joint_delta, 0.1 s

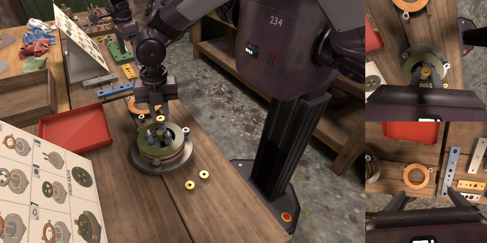R joints 153 57 -141 111 -85 29 -60, 427 -335 202, 0 1 -100, 19 -98 -1, 110. L joints 134 -2 -126 99 -46 38 -99, 435 -45 128, 0 0 -100, -93 36 1, 24. Torso joints 692. Base. Camera 574 424 537, -30 -68 -66, -90 44 -5

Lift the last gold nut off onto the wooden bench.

L461523543493432469734476
